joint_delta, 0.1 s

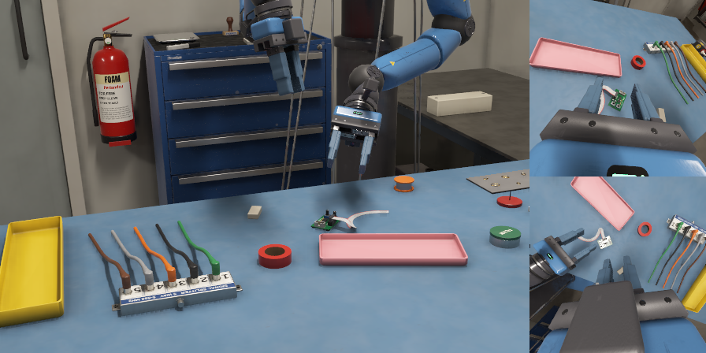R joints -40 30 92 11 -105 -42, 486 176 277, 9 31 -95, 99 -8 7, 22. L joints -12 -32 114 -47 -37 -111, 402 246 121, 81 27 -53, 41 -90 16, 51. Torso joints 786. Camera 1435 853 525, -74 -58 -34, -61 79 -3

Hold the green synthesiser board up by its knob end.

L521494487541586357500
